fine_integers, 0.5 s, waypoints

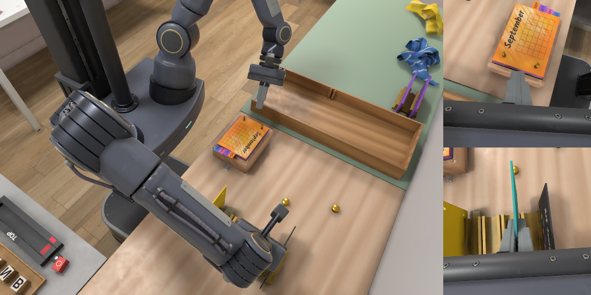R 564 -179 131, -4 57 -82, 100 -5 -8, 3. L 354 213 110, 14 -63 -77, -98 -22 0, 0. Base. Camera 626 -473 849, -31 51 -80, 85 52 0
56381,-17929,13051,-19237,-17788,-5165,272,35411,21347,10962,20333,-16321,7421,0,0,0,0

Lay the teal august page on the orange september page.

53041,-9185,19301,-19027,-15347,-1495,46,35421,21361,10954,20325,-16298,7424,36,5,-1,0
